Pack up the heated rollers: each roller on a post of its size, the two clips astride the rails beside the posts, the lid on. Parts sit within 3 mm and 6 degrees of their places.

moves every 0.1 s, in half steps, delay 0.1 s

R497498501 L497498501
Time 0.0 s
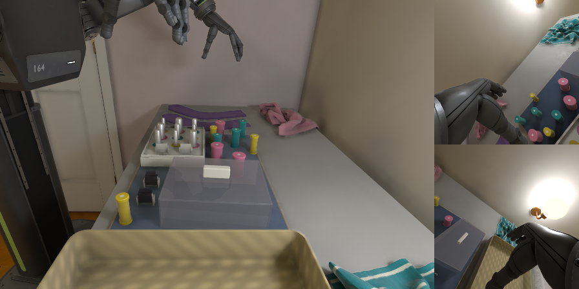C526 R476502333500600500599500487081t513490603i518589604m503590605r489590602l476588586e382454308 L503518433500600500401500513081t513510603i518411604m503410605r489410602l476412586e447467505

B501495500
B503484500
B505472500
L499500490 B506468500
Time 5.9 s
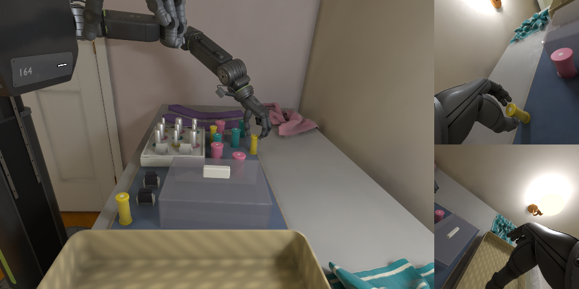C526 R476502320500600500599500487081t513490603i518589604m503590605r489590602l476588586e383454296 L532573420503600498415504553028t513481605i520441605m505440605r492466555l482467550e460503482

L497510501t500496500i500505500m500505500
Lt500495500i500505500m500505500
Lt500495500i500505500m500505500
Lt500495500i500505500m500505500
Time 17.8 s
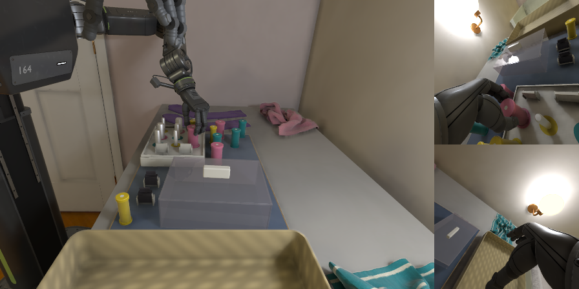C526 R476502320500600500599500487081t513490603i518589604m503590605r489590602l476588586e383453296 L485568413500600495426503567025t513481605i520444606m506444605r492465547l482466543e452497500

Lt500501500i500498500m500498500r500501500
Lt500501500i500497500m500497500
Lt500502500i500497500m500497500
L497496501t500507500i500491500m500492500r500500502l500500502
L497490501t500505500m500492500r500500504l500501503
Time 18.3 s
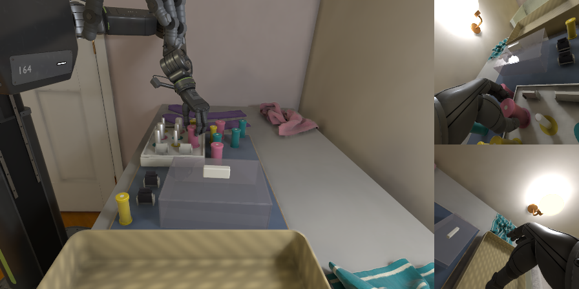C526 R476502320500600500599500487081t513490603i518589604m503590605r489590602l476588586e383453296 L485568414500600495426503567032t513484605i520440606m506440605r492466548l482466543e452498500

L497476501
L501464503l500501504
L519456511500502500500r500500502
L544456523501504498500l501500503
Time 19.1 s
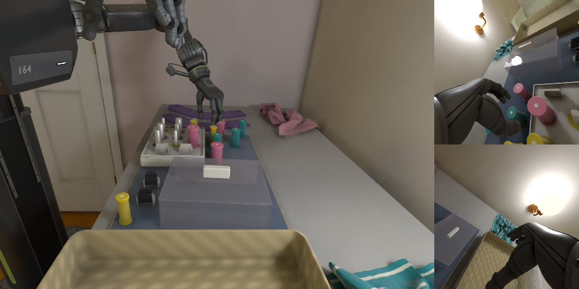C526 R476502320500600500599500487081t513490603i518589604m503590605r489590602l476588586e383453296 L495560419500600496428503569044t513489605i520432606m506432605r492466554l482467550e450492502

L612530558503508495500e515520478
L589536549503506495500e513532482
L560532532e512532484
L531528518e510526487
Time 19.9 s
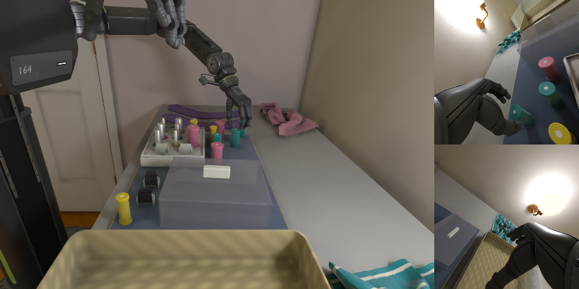C526 R476502320500600500599500487081t513490603i518589604m503590605r489590602l476588586e383453295 L518568431503600497432504574044t512489605i520432606m506432605r492466556l482467550e453496498

hold
hold
L498520499t500495500i500506500m500505500
L498538499
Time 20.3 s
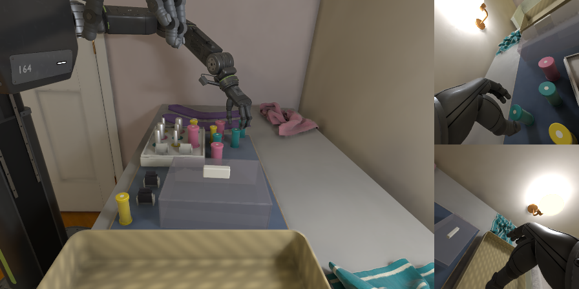C526 R476502320500600500599500487081t513490603i518589604m503590605r489590602l476588586e383453295 L518568431503600497432504574043t512489605i520433606m506433605r492466556l482467550e453496498

L500544500t500495500i500506500m500505500
L500536500t500495500i499507500m500505500
L499522502t500495500i500507500m500505500
L497510501t500495500i500508500m500505500
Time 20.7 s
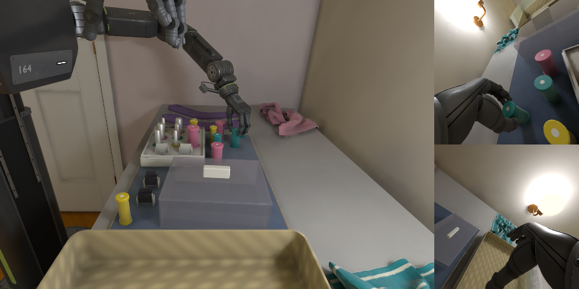C526 R477502320500600500599500487081t513490603i518589604m503590605r489590602l476588586e383453295 L519574431503600497432504574029t512482605i520442606m506440605r492466556l482467550e454499497

Lt500495500i500507500m500505500
Lt500497500i500504499m500505500
Lt500500499i499502499m500505500
L497498501m500505500
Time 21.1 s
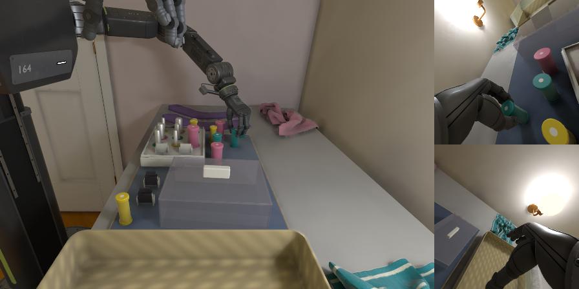C526 R476502320500600500599500487081t513490603i518589604m503590605r489590602l476588586e383453295 L518575431503600497432504574021t512480605i521446606m506446605r492466556l482467550e454500497

L497486501t501496499i499503499m500501499
L496468502t501489499i500505499m500502499r500500499l500500499
L488440505500502500500t501483497i499507498m499504498r500500497l500500498
L475418507500504500500t501484496i499508498m499506498
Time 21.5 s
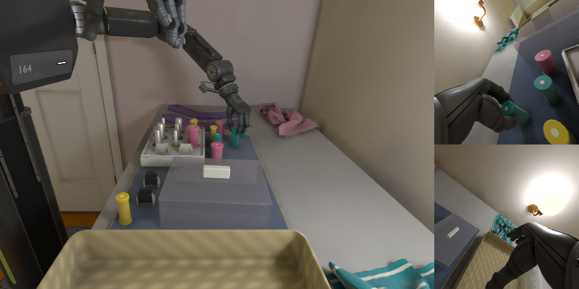C526 R477502320500600500599500487081t513490603i518589604m503590605r489590602l476588586e383453295 L518573431503600497432504574020t512479605i520447606m506447605r492466555l482467549e454499497

L451404513500506500500t501485496i498510497m500507497r500500498l501500498
L426404520500506500500t502484496r500500498l501500498e457446558
L404416526500506500500i498511497m500508497r500500498e444448569
L390432531502506501500r500500498l500500498
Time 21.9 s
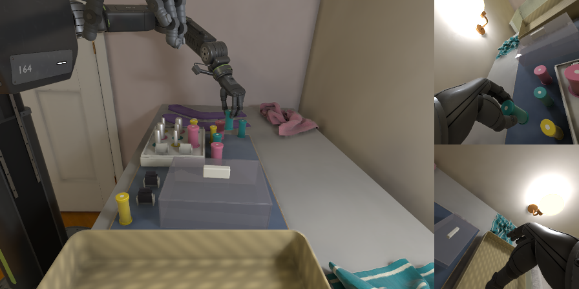C526 R477502320500600500599500487081t513490603i518589604m503590605r489590602l476588586e383453295 L513560432503600497434504575019t512478605i520447606m506447605r492466552l483467547e449493504

L380452532501508503500t502483495r500500498l500500498
L380470532501508503500
L396492528r500500498l500499498
L418508522499506502500
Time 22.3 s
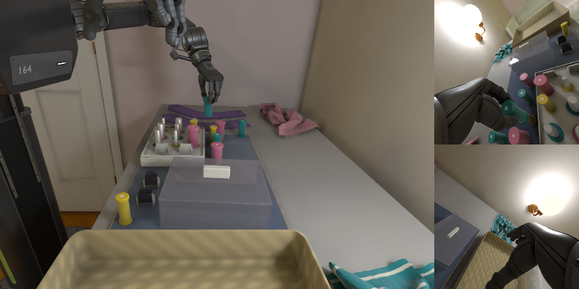C526 R476502320500600500599500487081t513490603i518589604m503590605r489590602l476588586e383453296 L493551438503600497437504578018t512479605i520447606m505447605r492466550l483467545e438488516

L445518515
L468518507r499499499l500499499
L485512503
hold
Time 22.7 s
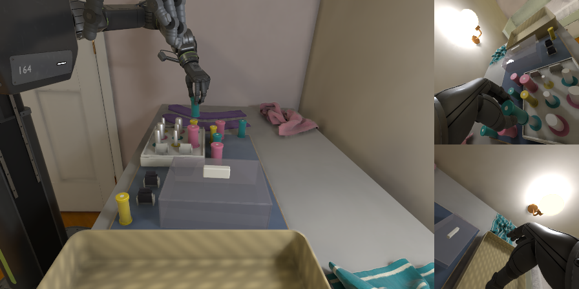C526 R476502320500600500599500487081t513490603i518589604m503590605r489590602l476588586e383453296 L484553440503600497439504579018t512478605i520447606m505447605r492466548l482466543e432490522

hold
L497500501r500499499l500499500
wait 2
L500504500499500502500
L501508498497500505500
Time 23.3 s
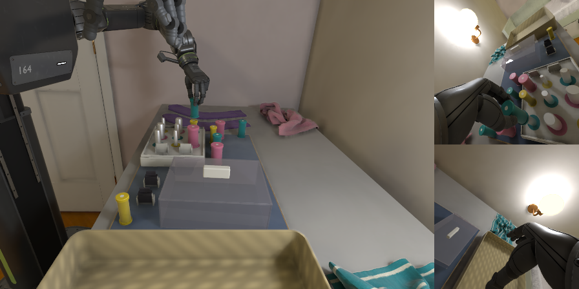C526 R476502320500600500599500487081t513490603i518589604m503590605r489590602l476588586e383453296 L484553440502600497439504579018t512478605i520447606m505447605r491465547l482465543e432491522

L501518498e508498493
L500528500
L500540500
L497548501
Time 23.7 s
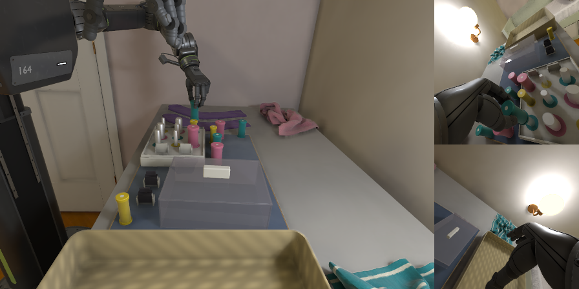C526 R476502320500600500599500487081t513490603i518589604m503590605r489590602l476588586e383453296 L484556440500600495439504579018t512478605i520447606m505447605r491465547l482465543e433491521

L497550501
L497548501
L497536501
L497526501
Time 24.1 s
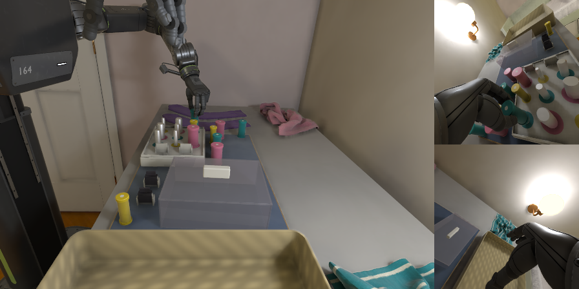C526 R476502320500600500599500487081t513490603i518589604m503590605r489590602l476588586e383453296 L484564440500600495439504579018t512478605i520447606m505447605r491465547l482465543e435494520

hold
hold
hold
hold
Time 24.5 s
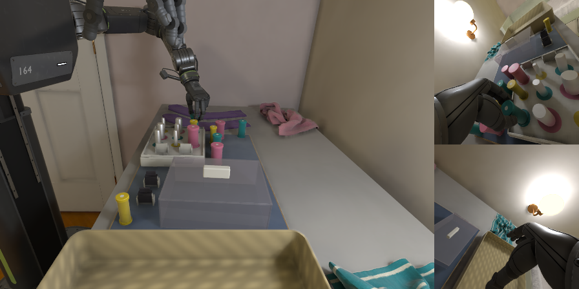C526 R476502320500600500599500487081t513490603i518589604m503590605r489590602l476588586e383453296 L484567440500600495439504579018t512478605i520447606m505447605r491465547l482465543e435495520

L498500499t501487497i499508498m500505498r500499500
Lt500496499i500503499m500502499r500499500
Lt500501500i500499500m500499500r500501500
Lt500501500m500499500r500501500
Lt500501500i499498500m500498500
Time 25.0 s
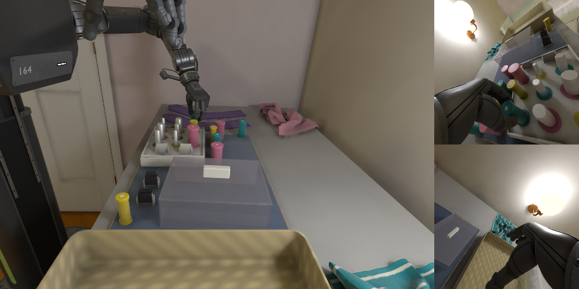C526 R476502320500600500599500487081t513490603i518589604m503590605r489590602l476588586e383454296 L484567440500600495439504579020t511480605i521447606m506447605r492464547l482465543e435495519

Lt500502500i499497500m500498500
L497498501t501505500i500493500m500494500r500500501l500501501
L497492501t501509500i500488499m500489500r500502502l500500502
L497476501t501511500i500487499m500487500r500501505l500501503
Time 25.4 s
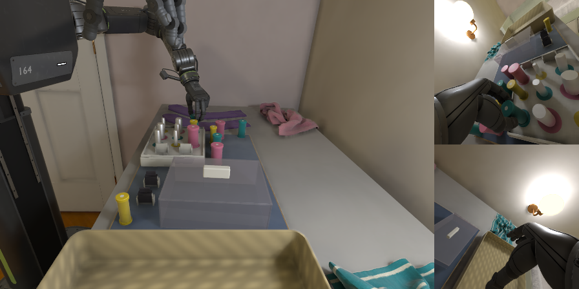C526 R476502320500600500599500487081t513490603i518589604m503590605r489590602l476588586e383454296 L484567439500600495439504579027t512483605i520443606m506443606r492465548l482465543e435495519

L502462501t500506499l501502505
L519454507500506500500i500496500r500500503
L542458515501510498500r500500502l500500501
L576478525502518497500r500500502l500500502
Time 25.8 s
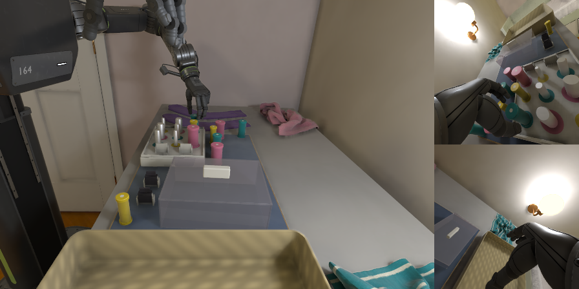C526 R476502320500600500599500487081t513490603i518589604m503590605r489590602l476588586e383453296 L484564440500600495439504579048t512491604i520430605m506431606r492466552l482467547e434493520

L598502534502522497500
L600526535502522497500r500500502l500500501
L582540529500518496500l500500501e538534466
L553538519500514496500e526526476
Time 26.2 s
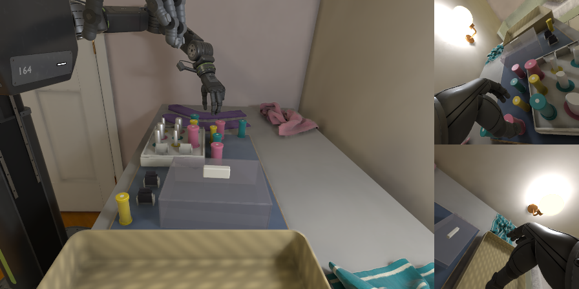C526 R476502320500600500599500487081t513490603i518589604m503590605r489590602l476588586e383453296 L496561444500600497447503585048t512491604i520430606m506430606r492466554l482467550e438494517

L528532512
hold
hold
hold
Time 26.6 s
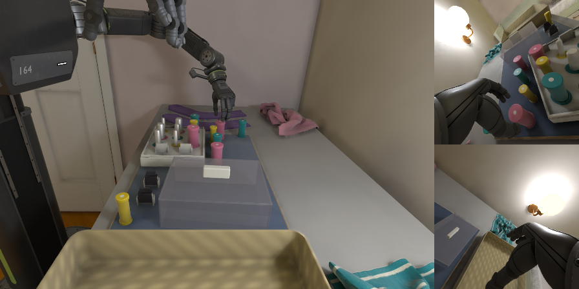C526 R477502320500600500599500487081t513490603i518589604m503590605r489590602l476588586e383453296 L505567447501600496453504588048t512491604i520430606m506430606r492466555l482467550e442498514

hold
hold
L498520499t500494501i500505500m500505500
L499538497
L499546497i500505500m500505500
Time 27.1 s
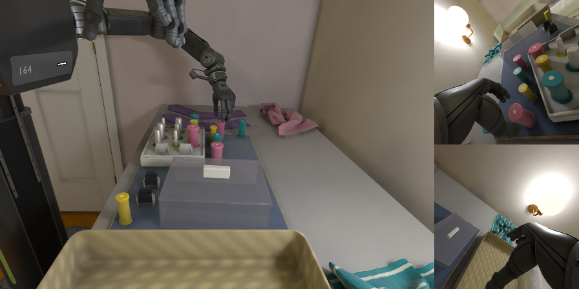C526 R476502320500600500599500487081t513490603i518589604m503590605r489590602l476588586e383453296 L506568447502600497453504588046t512490604i520431606m506431606r492466555l482467550e442498513

L500538500t500496500i500505500m500506500
L500522500t500496500i500506500m500506500
L497510501t500496500i500506500m500506500
Lt500495500i500506500m500506500
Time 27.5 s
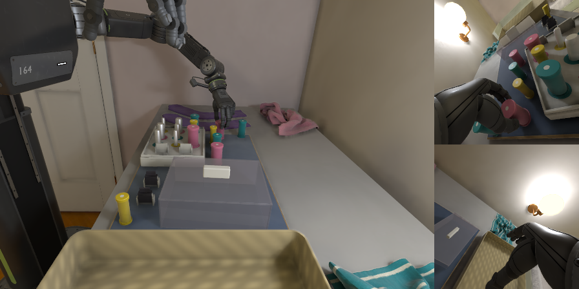C526 R477502320500600500599500487081t513490603i518589604m503590605r489590602l476588586e383453296 L506575447502600497453504588033t512484605i520438606m506439606r492466555l482467550e443502512

L497500501t500495500i500506500m500506500
Lt500498499i500502499m500502499
L499498502t501492498i499503499m500503498r500500499l501500499
L497484501t501486496i499505498m499505497r500500497l501500498
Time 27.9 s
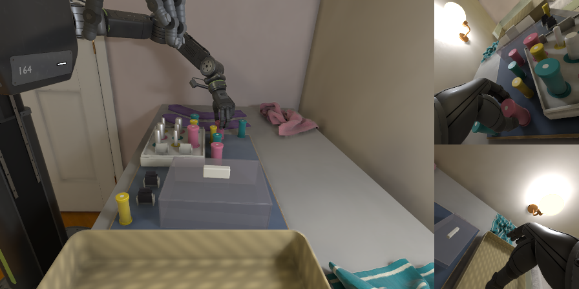C526 R476502320500600500599500487081t513490603i518589604m503590605r489590602l476588586e383453296 L506575447502600497453504588027t512483605i520443605m506443606r492466555l482467550e443502512

L496464500500502500500t502483496i499507498m499507497
L489432498t501484496i499508498l500500498
L480404495500504500500m500507498r500500498l500500498e484454516
L457388491500506500500r500500498
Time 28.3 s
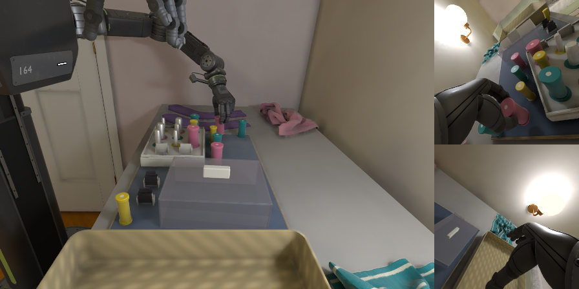C526 R477502320500600500599500487081t513490603i518589604m503590605r489590602l476588586e383453296 L505569447502600497454504589025t513480604i520443605m505444605r492466553l482467548e442500513

L435386485500508500500r500500498l501500498
L407402481
L387422476500506500500r500500498l500500498
L372452474500506500500
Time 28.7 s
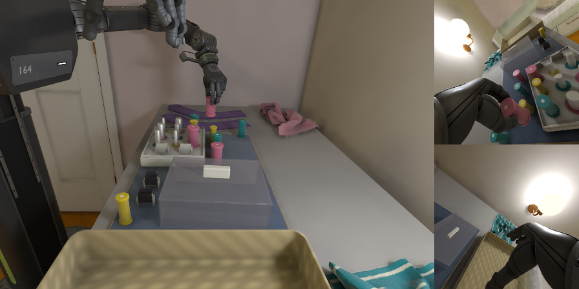C526 R476502320500600500599500487081t513490603i518589604m503590605r489590602l476588586e383453296 L495552444502600497457504590025t513480604i520443605m505444605r492467550l483467546e436492518

L369478475499508502500e452492535
L386510478r500499498l500499498
L412530481499506502500
L444536489
